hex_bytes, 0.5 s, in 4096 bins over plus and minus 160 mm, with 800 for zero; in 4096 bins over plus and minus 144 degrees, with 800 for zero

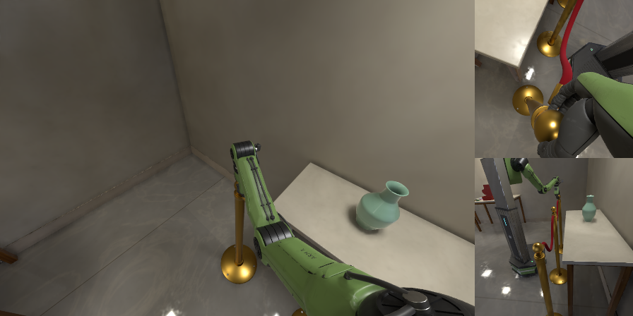R 13 607 497, -33 80 50, 44 60 -67, 44, tips 16 16 124, 24 75 125, 6 76 126, -11 43 56. Base. Camera 1547, 0 67 74, 100 0 0

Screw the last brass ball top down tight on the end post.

82A7BC7D37E361756040E8037318028009138017FE8FD80180D7E684E800800800
